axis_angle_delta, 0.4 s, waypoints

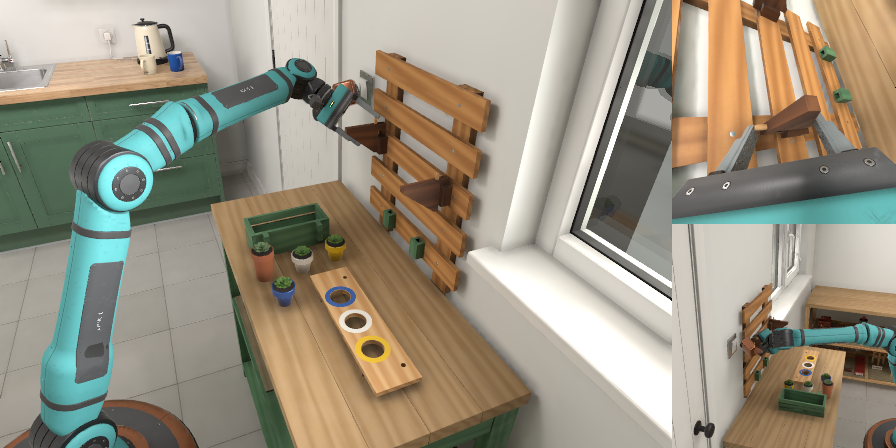R 921 39 319, 43 -76 -49, -60 16 -78, 76. Base. Camera 154 -843 767, 51 67 -54, 80 -61 0

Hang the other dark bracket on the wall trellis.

position: 0.0 0.0 -1.2; gripper: 6.6
base: 0.0 0.0 0.0
